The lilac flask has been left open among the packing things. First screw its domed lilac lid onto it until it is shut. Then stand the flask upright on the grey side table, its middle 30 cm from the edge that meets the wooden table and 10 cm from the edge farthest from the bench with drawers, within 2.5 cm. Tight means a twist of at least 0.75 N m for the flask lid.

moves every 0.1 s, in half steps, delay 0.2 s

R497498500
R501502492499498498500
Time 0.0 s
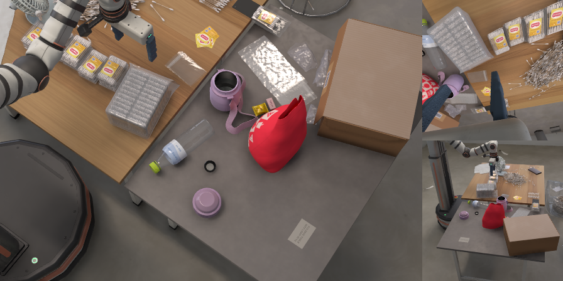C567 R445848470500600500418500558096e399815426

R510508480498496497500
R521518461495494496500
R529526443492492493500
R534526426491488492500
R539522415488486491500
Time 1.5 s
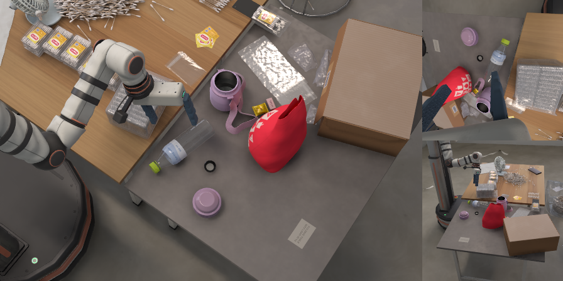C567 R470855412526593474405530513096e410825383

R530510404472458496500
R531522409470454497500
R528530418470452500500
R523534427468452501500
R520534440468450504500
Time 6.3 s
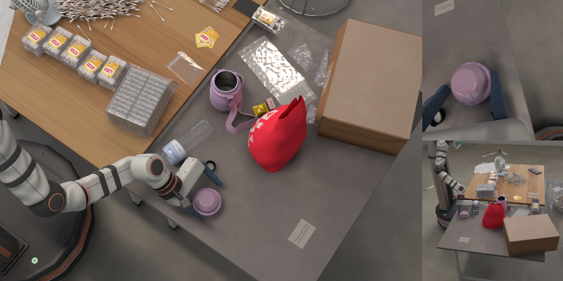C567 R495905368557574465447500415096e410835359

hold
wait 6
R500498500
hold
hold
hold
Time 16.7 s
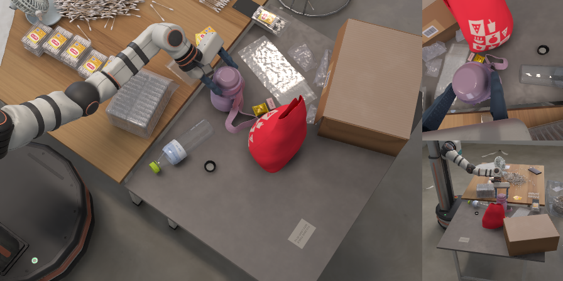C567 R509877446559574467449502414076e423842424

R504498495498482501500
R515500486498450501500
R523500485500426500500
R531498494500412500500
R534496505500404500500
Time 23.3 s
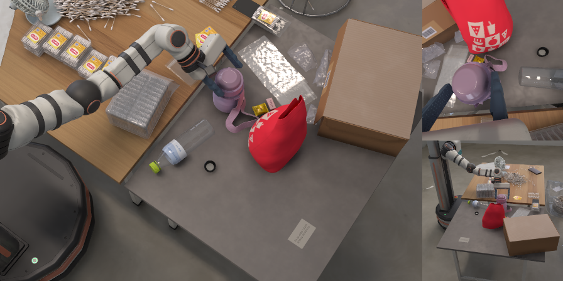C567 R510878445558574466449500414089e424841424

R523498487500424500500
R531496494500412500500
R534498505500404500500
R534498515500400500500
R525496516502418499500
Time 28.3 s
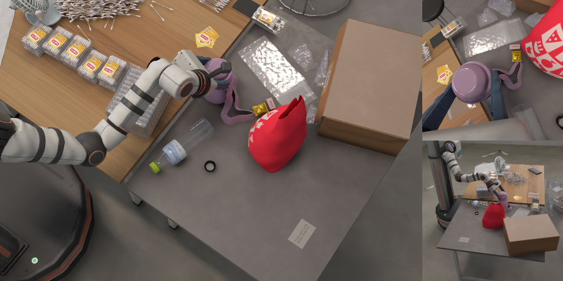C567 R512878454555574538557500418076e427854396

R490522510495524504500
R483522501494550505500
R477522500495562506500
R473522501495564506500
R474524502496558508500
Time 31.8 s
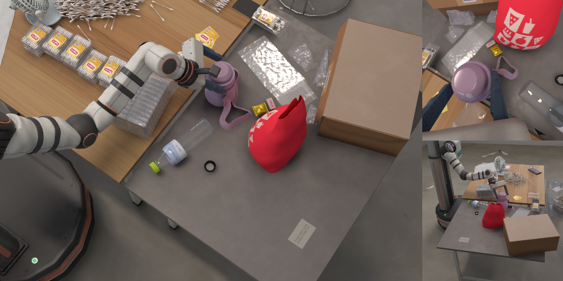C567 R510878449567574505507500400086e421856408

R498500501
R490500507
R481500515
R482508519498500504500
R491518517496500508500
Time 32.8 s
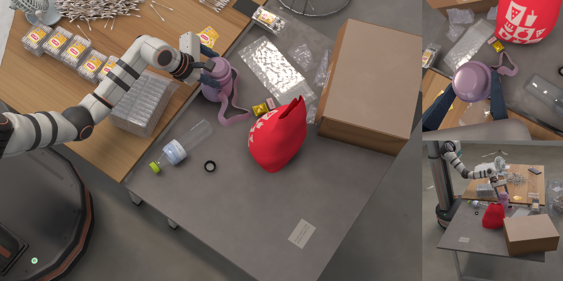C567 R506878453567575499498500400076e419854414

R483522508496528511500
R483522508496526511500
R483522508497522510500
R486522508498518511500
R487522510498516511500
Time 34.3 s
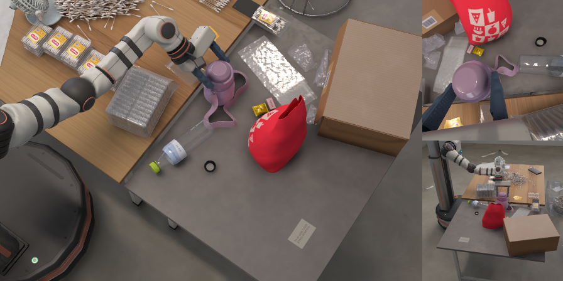C567 R503878451557575467450500414076e421843427

hold
hold
R496488501e498494501
R497478502e498484501
R497466502e500472500
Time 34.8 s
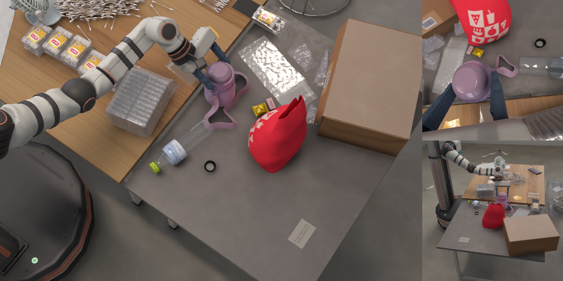C567 R504878451557575466450500413076e421843426

R496454501e499464498
R497444500e500460500
R497448500e500462500
R497454500502500496500e500464500
R497454500e500460500
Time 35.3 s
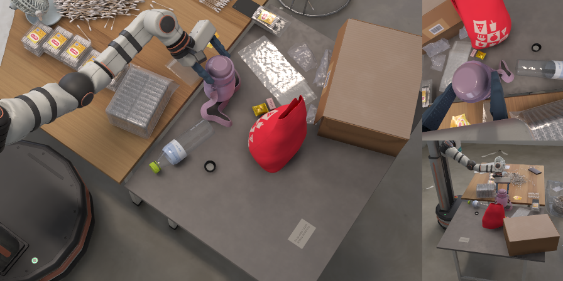C567 R503868451557575466450499413076e421835427

R497454500e500456500
R497450500e501454502
R497450500e501454502
R497452500e501456502
R497452500e501456502
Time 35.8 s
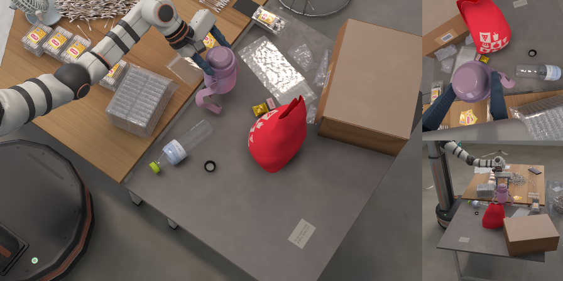C567 R503856451558574467450500413076e421823427

R497452500e501456502
R496450501e501456502
R496452501e500456500
R497452500e501456502
R496452498e501456502
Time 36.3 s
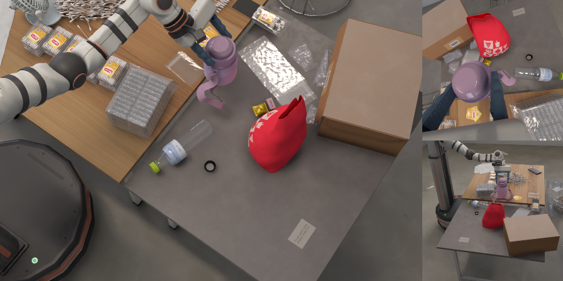C567 R503844451558574467450500413076e421811427

R496452498e500456500
R496454501e501456502
R496460501e501456502
R497470500e500466500
R497484500
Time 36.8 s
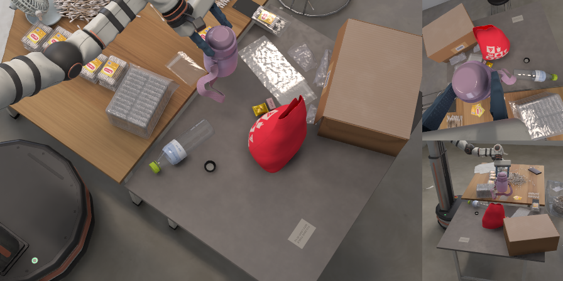C567 R503832451558574467450500413076e420799426

hold
hold
hold
hold
hold
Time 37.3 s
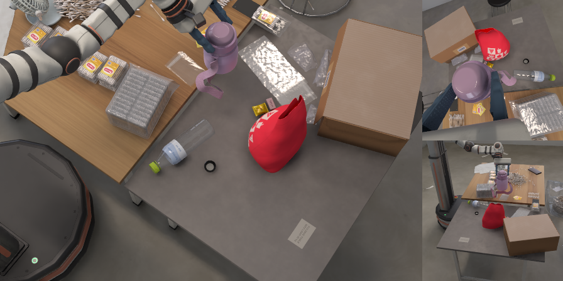C567 R504829451558574467450500413076e420794426

hold
hold
R492498483
R489504463
R487510440499502498500
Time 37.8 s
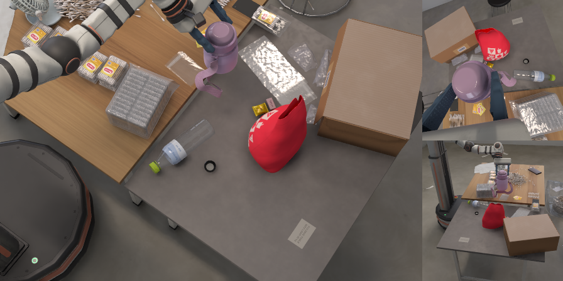C567 R504829451558574467450500413076e420794426

R483518422499504498500
R481522409500506497500
R480524402
R481526399499506498500
R485530401
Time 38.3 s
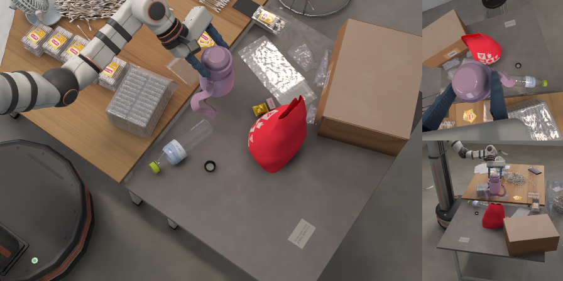C567 R500834434558575467449501414076e418808411

R492532403499504498500
R497534404499504498500
R503536408499506498500
R508540411
R511542416499504498500
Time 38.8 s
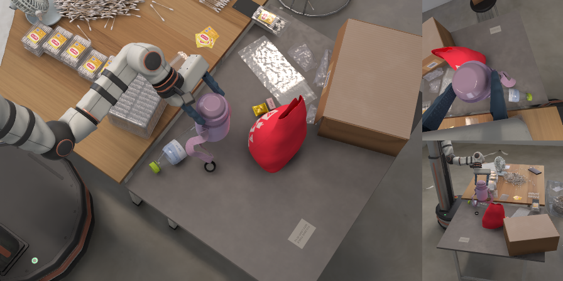C567 R498844407556575465446501416076e417814383

R515542418
R521544421499502498500
R523546425499504498500
R523548425
R524546426502502499500
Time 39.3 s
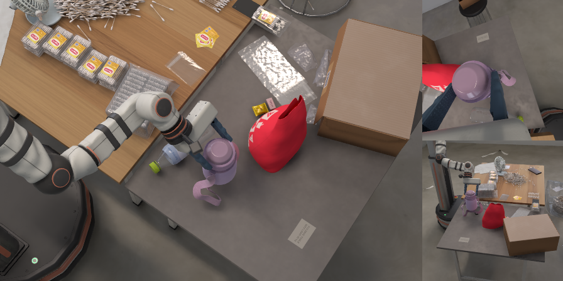C567 R503857383555574462443500418076e419809364

R522544430
R520542437499502498500
R513536458
R506528478
R502522489
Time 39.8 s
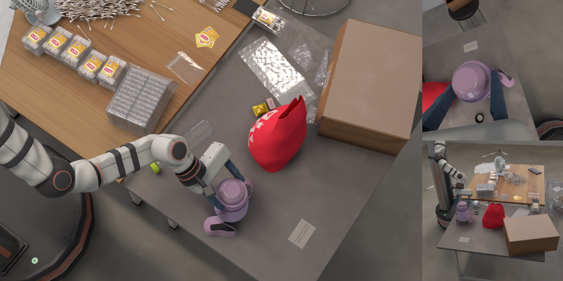C567 R510871363554574461441500419076e420807363

R499516496
R497506500
R497500502502500499500
hold
hold
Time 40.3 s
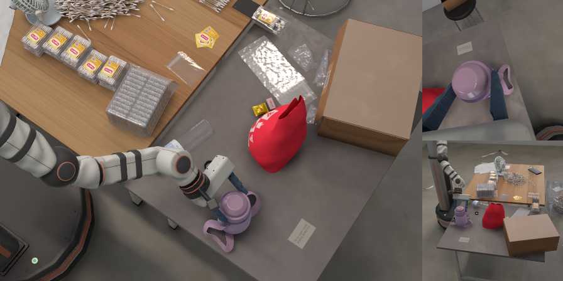C567 R512878359554574460441500419076e421809368

hold
R498498501500500500512
hold
hold
hold
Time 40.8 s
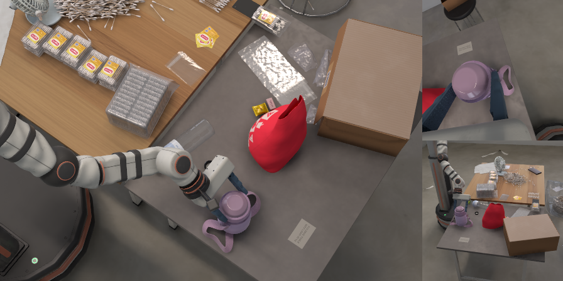C567 R512878359554574460441500419077e421809369

R493494500500500500508
R481482502
R470466507
R462446519
R456434528
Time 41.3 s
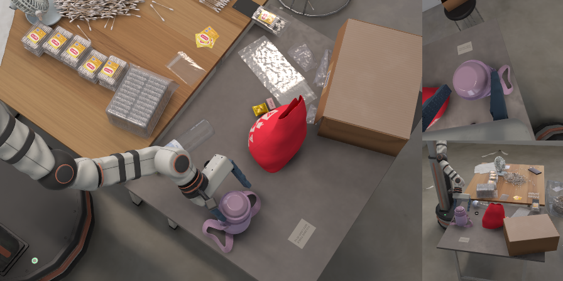C567 R510876359554574461441500419096e420808365

R456432531
R461440527
R470456520
R481474512
R494488505
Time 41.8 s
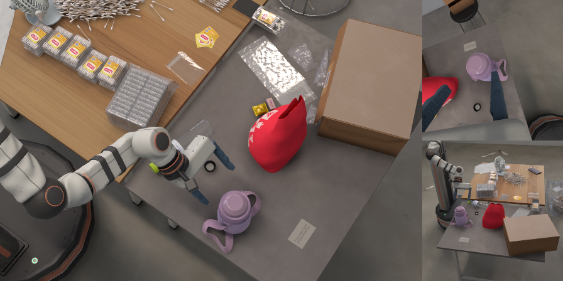C567 R499860366555574461441501419096e420796347

R498496501
hold
hold
hold
R498498501
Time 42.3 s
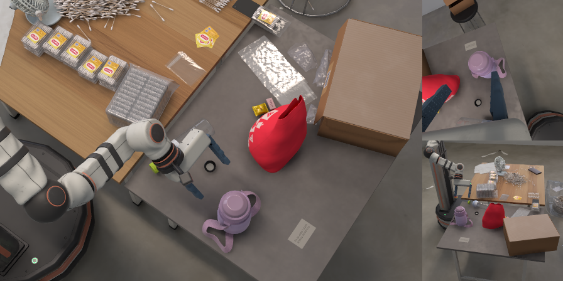C567 R497857367554574461441500419096e422792345

hold
hold
hold
hold
hold
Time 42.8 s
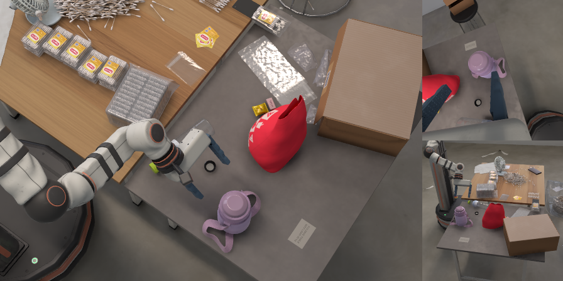C567 R497857368554574460441500419096e422792345

done
